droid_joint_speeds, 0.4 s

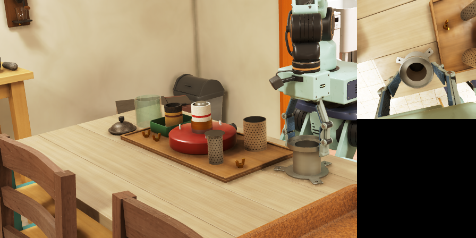R joints -29 41 11 87 -8 54 44, 476 335 73, -1 0 -100, -2 -100 0, 93. Torso joints 348. Base. Camera 1494 1187 547, -57 -77 -29, -79 61 -7

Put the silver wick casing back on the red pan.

[0.13, -0.28, 0.02, 0.01, 0.06, 0.27, -0.14, 0.39, 0.000, 0.000, 0.000, 0.000]
